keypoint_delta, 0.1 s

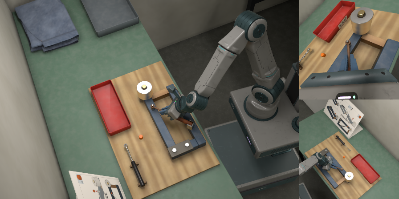R -31 1399 793, -62 75 23, 49 15 86, 7. Camera 1475, -6 85 52, 100 7 0

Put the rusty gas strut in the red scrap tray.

R500483500503501506497499494
